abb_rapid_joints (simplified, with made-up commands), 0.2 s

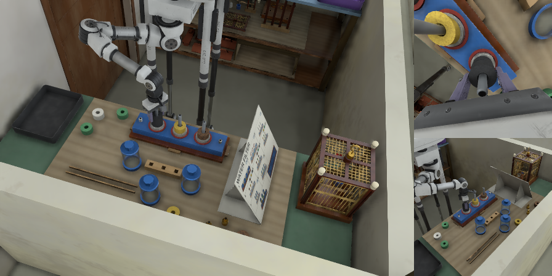R joints 61 104 -92 138 -82 78 16, 558 50 141, 0 1 -100, 87 -49 0, 56. Torso joints 666. Base. Camera 1562 504 1446, -59 -12 -80, -29 96 7
MoveAbsJ [60.6,104.4,-92.0,138.2,-81.5,77.8,16.0], v10, fine, tool0;
g_MoveTo 56.1;
Set_torso [666.0];
Set_base [0.0,0.0,0.0];

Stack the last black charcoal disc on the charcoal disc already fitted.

MoveAbsJ [60.6,104.4,-92.0,138.2,-81.6,77.7,16.0], v10, fine, tool0;
g_MoveTo 71.8;
